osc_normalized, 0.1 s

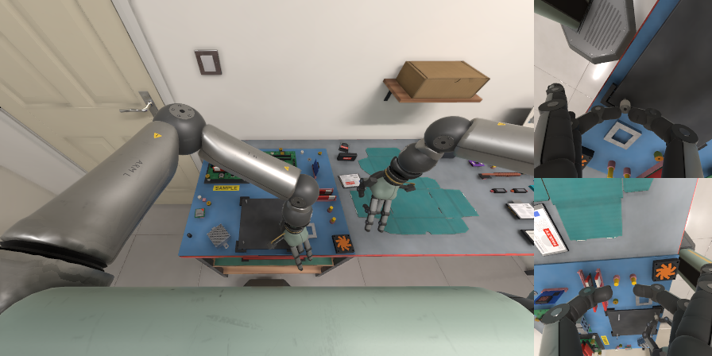R 427 -338 131, 0 16 -99, -100 -1 0, 26, tips 0 -23 129, 23 102 129, 0 21 131, -23 102 129. L 317 -87 43, -2 -4 -100, 86 50 -4, 8, tips 0 16 129, 23 -87 141, 0 -9 131, -23 -80 145. Base. Head 0 54. Camera 128 -3 692, 58 0 -81, 0 -100 0

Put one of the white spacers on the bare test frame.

[0.000, 0.000, 0.000, 0.000, 0.000, 0.000, 0.59, 0.000, 0.000, 0.000, 0.000, 0.000, 0.000, 0.000, 0.000, 0.000, 0.000, 0.000, 0.000, 0.000, 0.000, -0.025, 0.000, 0.000, 0.000, 1.00, 0.000, 0.000, 0.000, 0.000, 0.000, 0.000, 0.000, 0.000, 0.000, 0.000, 0.000, 0.000, 0.000, 0.000, 0.000, 0.000, 0.000]
